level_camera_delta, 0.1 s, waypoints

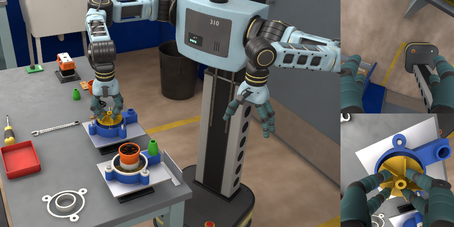R -185 710 1092, 0 100 1, 100 0 10, 19, tips 19 -16 131, 19 19 131, -19 16 130, -19 -18 131. L 249 637 952, 0 100 0, -78 0 62, 112, tips 19 66 131, 19 -66 131, -19 -66 131, -19 66 131. Base. Camera 1682, 2 54 84, 100 -3 0

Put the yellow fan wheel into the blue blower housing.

R501509499501497500485t501505498i499487495m499490496r499512495 L499500500500500500500 B500500500
